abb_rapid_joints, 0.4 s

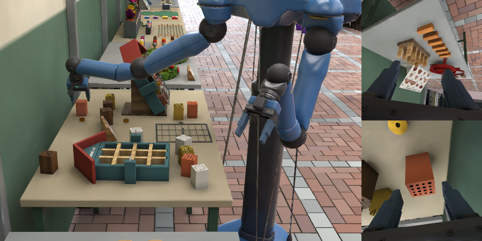R joints 75 52 43 -29 -87 75, 145 -880 96, -43 -25 -87, 50 -87 0, 68. L joints -10 18 135 0 -109 0, 555 132 268, 69 -12 -71, 17 99 0, 72. Torso joints 668. Base. Camera 1761 508 797, -83 -42 -36, -46 89 2
T_ROB_R: MoveAbsJ [75.2,52.3,42.5,-28.9,-86.7,74.6], vmax, fine, tool0;
T_ROB_R: g_MoveTo 67.7;
T_ROB_L: MoveAbsJ [-10.0,18.4,135.0,-0.2,-108.6,0.2], vmax, fine, tool0;
T_ROB_L: g_MoveTo 72.1;
Set_torso [668.0];
Set_base [0.0,0.0,0.0];

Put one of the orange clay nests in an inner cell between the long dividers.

T_ROB_R: MoveAbsJ [76.3,54.7,33.6,-29.4,-80.7,76.6], vmax, fine, tool0;
T_ROB_R: g_MoveTo 60.0;
T_ROB_L: MoveAbsJ [-10.0,18.3,135.0,-0.1,-108.5,0.1], vmax, fine, tool0;
Set_base [-0.2,0.0,0.0];
